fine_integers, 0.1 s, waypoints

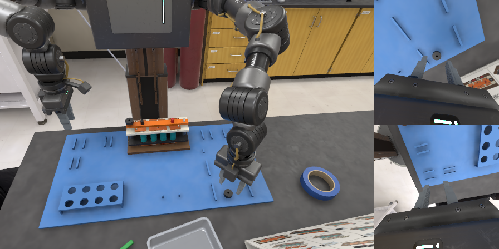R 421 -243 150, 0 0 -100, 100 -1 0, 34. L 654 223 68, 0 0 -100, 71 70 0, 46. Base. Camera 1005 12 662, -71 14 -69, 15 99 5
42105,-24272,14954,22290,22097,-20,3405,65409,22284,6799,-12150,-28957,40,4609,0,0,0

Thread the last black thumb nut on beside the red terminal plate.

42153,-24269,14985,22114,22280,37,3405,65467,22330,5765,-12300,-28899,-29,4609,-2,-1,1
